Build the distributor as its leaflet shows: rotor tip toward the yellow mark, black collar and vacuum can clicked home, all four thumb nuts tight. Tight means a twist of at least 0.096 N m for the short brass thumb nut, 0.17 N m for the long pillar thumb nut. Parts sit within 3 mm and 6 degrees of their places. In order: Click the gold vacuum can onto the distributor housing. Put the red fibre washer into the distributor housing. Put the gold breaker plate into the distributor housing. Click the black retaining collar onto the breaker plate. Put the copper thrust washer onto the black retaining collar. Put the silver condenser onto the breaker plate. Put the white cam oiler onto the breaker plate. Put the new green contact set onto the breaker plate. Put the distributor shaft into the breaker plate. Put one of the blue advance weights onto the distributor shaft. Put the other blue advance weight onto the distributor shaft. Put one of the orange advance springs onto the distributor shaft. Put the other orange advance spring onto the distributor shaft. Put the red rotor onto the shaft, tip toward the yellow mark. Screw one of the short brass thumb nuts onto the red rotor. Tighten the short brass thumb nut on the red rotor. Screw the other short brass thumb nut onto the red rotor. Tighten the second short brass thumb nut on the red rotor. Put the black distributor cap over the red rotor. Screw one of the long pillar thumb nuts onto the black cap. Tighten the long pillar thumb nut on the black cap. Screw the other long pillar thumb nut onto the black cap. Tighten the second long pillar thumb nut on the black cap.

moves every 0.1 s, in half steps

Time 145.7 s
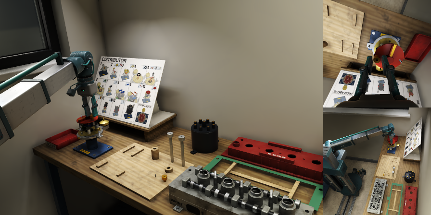C520 R418599528500600500404500529025e411546504

R500500500500338500500
R500500500500336500500
R500500500500336500500
R500500500500336500500
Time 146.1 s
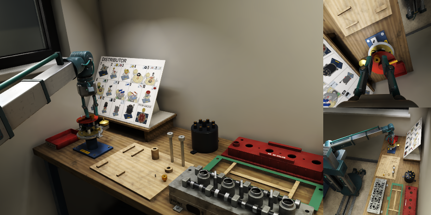C520 R418599528500600500417500445025e411546504

R500500500500338500500
R500500500500338500500
R500500500500338500500
R500500500500338500500
